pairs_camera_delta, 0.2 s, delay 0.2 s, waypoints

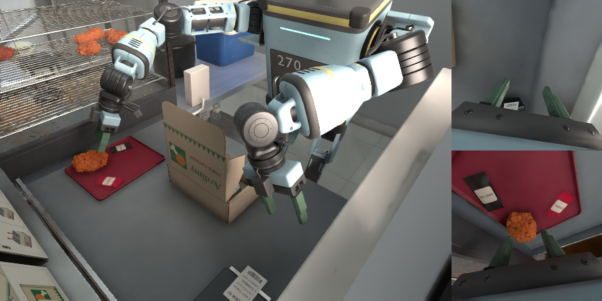R -400 -24 890, -41 83 37, 49 54 -68, 57. L 126 128 587, 35 84 41, 67 8 -74, 68. Base. Camera 630, 3 -79 -61

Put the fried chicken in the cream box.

R: position x=-30 y=+7 z=+7 rotation rx=-0.9 ry=-7.6 rz=-3.8 grip=+40 | L: position x=+0 y=+0 z=+0 | base forward=-1 left=+0 turn_left=+0.0
